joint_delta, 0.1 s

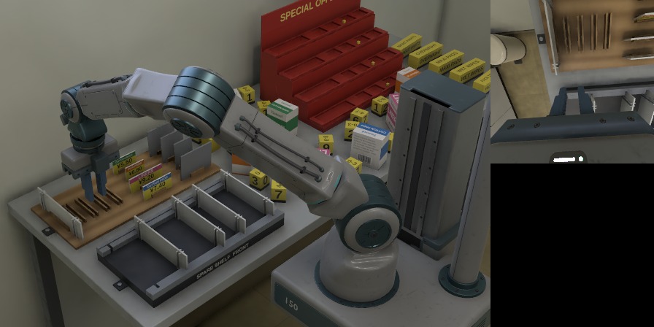R joints 35 46 -47 87 36 63 0, 302 -519 125, 0 0 -100, -100 1 0, 20. Torso joints 544. Base. Camera 965 611 1115, -57 -58 -58, -72 70 0

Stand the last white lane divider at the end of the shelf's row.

R559571523363513548525500 B500500500
